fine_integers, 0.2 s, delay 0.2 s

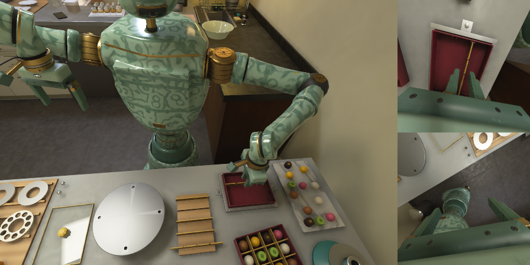R 343 -200 285, 0 1 -100, 0 -100 -1, 110. L 368 390 48, 0 0 -100, -96 -26 0, 22. Base. Camera 707 243 659, -66 -7 -75, -16 99 4
34287,-20000,28450,-31358,-22,23,11000,36809,39024,4805,24968,-19065,55,2164,0,0,0

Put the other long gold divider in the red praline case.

34314,-20036,28429,-31355,-22,29,11000,43745,34598,7504,24961,-19070,29,2164,2,9,0
